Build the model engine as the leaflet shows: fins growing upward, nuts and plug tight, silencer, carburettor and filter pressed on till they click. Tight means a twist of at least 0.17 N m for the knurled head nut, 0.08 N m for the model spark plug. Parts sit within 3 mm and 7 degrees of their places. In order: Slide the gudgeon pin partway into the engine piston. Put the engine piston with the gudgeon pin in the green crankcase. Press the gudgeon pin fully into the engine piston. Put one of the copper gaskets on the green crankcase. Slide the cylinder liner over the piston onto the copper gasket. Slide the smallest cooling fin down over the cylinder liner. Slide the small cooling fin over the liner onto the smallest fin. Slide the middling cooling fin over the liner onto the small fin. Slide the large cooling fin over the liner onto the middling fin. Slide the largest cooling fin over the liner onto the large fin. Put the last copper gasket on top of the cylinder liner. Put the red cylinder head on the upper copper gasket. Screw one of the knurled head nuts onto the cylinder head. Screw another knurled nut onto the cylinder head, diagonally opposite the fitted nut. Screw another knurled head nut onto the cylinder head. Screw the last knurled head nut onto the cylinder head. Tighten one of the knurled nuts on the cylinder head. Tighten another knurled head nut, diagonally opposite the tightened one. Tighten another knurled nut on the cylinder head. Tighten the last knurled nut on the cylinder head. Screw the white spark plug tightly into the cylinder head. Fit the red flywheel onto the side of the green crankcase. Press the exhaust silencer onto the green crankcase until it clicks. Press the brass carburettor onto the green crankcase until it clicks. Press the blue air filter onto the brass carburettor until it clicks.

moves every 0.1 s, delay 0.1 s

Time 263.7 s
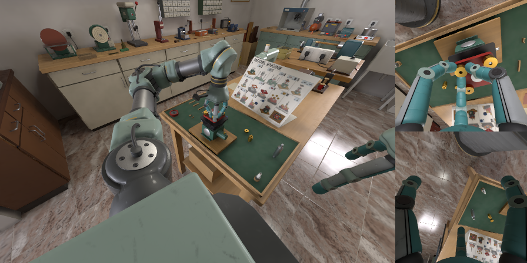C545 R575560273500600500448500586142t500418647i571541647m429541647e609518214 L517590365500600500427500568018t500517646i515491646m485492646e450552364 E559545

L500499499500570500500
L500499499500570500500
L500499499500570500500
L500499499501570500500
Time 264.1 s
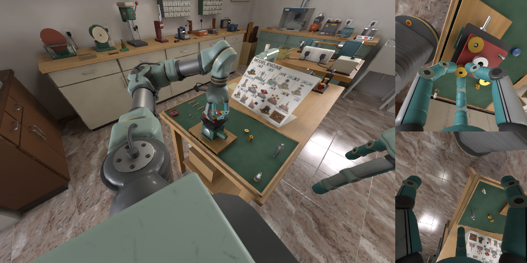C545 R575560273500600500448500586142t500418647i571541647m429541647e609518214 L517590365500600500499500600018t500517646i515491646m485492646e450551364 E559545

L500499499501570500500
L500499499501570500500
L500499499500570500500
L500499499500571500500
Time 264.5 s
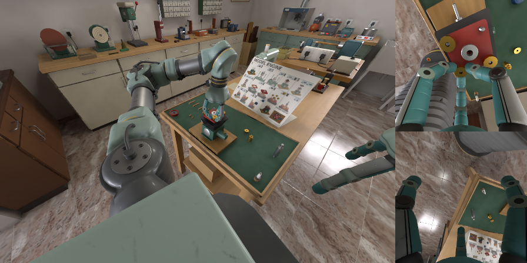C545 R575560273500600500448500586142t500418647i571541647m429541647e609518214 L517590365500600500578500562018t500516646i515491646m485492646e450549364 E559545

L500499499500571500500
L500499498500570500500
L500499498500570500500m515506493
L500499498500570500500
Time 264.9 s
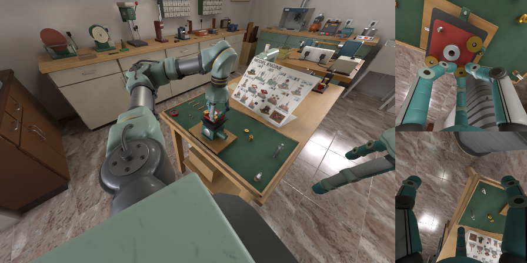C545 R575560273500600500448500586142t500418647i571541647m429541647e609518214 L517590364500600500600500496018t500516646i515491646m485492646e449548364 E559545

L500499498500570500500
L500499498500570500500
L500499499500570500500
L499499499500570500500
